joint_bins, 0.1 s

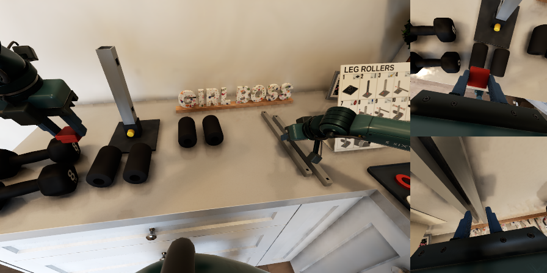R joints 91 73 -104 108 -126 48 -129, 540 -371 48, 64 -2 -77, 1 100 -1, 32. L joints 109 61 -87 116 -87 94 55, 443 257 212, 28 0 -96, 0 -100 0, 41. Torso joints 419. Base. Head -7 40. Camera 114 -10 442, 76 -9 -64, -12 -99 0

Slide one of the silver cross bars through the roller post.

124 127 127 127 124 125 131 74 128 128 128 128 128 128 128 73 128 128 128 128 128 128
